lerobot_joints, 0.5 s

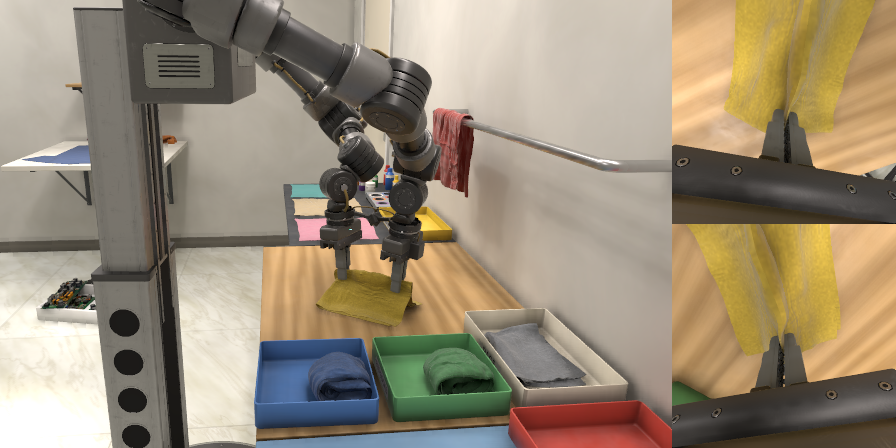R joints 66 -3 -118 65 -55 -6 13, 452 -19 65, -7 5 -100, 54 84 0, 4. L joints 46 12 -94 94 -72 -47 131, 337 57 64, 7 -6 -100, -54 -84 1, 3. Torso joints 942. Base. Camera 289 -1168 537, 2 96 -28, 100 -2 1
{"right_j1.pos": 66.2, "right_j2.pos": -2.9, "right_j3.pos": -118.3, "right_j4.pos": 64.7, "right_j5.pos": -54.9, "right_j6.pos": -6.2, "right_j7.pos": 13.1, "right_grip.pos": 3, "left_j1.pos": 45.9, "left_j2.pos": 12.5, "left_j3.pos": -94.2, "left_j4.pos": 94.3, "left_j5.pos": -72.1, "left_j6.pos": -47.2, "left_j7.pos": 131.4, "left_grip.pos": 3, "t1.pos": 941.9, "forward.pos": 0.0, "left.pos": 0.0, "turn_left.pos": 0.0}

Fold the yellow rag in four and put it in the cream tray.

{"right_j1.pos": 71.0, "right_j2.pos": 0.9, "right_j3.pos": -114.7, "right_j4.pos": 74.8, "right_j5.pos": -57.8, "right_j6.pos": -8.1, "right_j7.pos": 18.3, "right_grip.pos": 0, "left_j1.pos": 57.2, "left_j2.pos": 9.0, "left_j3.pos": -103.0, "left_j4.pos": 102.2, "left_j5.pos": -78.0, "left_j6.pos": -40.8, "left_j7.pos": 148.6, "left_grip.pos": 0, "t1.pos": 941.8, "forward.pos": 0.0, "left.pos": 0.0, "turn_left.pos": 0.0}
